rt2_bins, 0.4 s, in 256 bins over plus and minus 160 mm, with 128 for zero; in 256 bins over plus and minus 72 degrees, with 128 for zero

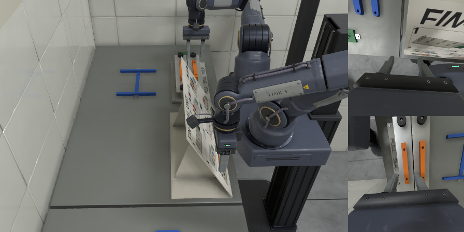R 272 -328 991, 0 17 -98, 100 0 0, 46. L 252 327 1044, 0 0 -100, 0 -100 0, 65. Base. Camera 405 976 1759, -2 -76 -65, -100 3 0

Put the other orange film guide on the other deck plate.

0 128 83 158 128 128 128 148 128 128 128 128 128 128 105 128 128 128
